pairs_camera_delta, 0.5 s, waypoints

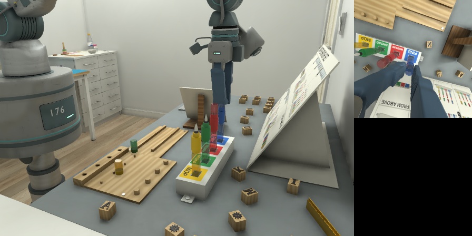R 121 -48 672, 4 94 35, 43 -33 84, 17. Base. Camera 336, -2 -94 -34

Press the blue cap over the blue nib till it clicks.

position x=+0 y=+16 z=+6 grip=-8 | base forward=+0 left=+0 turn_left=+0.0
